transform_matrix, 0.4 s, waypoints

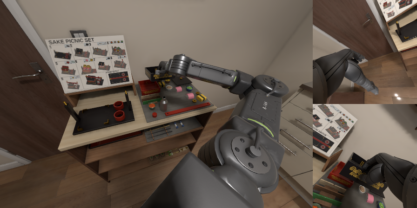R 501 -441 1055, 45 -10 -89, 76 -48 44, 3, tips 13 32 104, 20 47 105, 5 47 105, -8 35 47, -18 35 43. L 429 340 1163, 0 0 -100, -100 0 0, 81, tips 13 10 103, 18 -89 104, 3 -90 105, -11 -90 102, -24 -88 86. Base. Head -42 43. Camera 113 -57 1333, 54 -50 -68, -67 -74 0
right matrix: 0.474 0.757 0.449 0.501 0.869 -0.484 -0.102 -0.441 0.140 0.438 -0.888 1.055; gripper: 0.003; thumb: 0.013 0.032 0.104; index: 0.020 0.047 0.105; middle: 0.005 0.047 0.105; ring: -0.008 0.035 0.047; little: -0.018 0.035 0.043
left matrix: 0.001 -1.000 -0.002 0.429 -1.000 -0.001 0.002 0.340 -0.002 0.002 -1.000 1.163; gripper: 0.081; thumb: 0.013 0.010 0.103; index: 0.018 -0.089 0.104; middle: 0.003 -0.090 0.105; ring: -0.011 -0.090 0.102; little: -0.024 -0.088 0.086
base: 0.000 0.000 0.000
head: -0.739 0.744

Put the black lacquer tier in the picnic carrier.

right matrix: 0.470 0.761 0.448 0.551 0.872 -0.478 -0.104 -0.335 0.135 0.439 -0.888 1.083; gripper: 0.000; thumb: 0.014 0.046 0.099; index: 0.018 0.039 0.102; middle: 0.004 0.040 0.102; ring: -0.009 0.036 0.047; little: -0.018 0.034 0.043
left matrix: 0.001 -1.000 -0.001 0.428 -1.000 -0.001 0.000 0.341 0.000 0.001 -1.000 1.163
base: 0.000 0.000 -0.001
head: -0.738 0.744
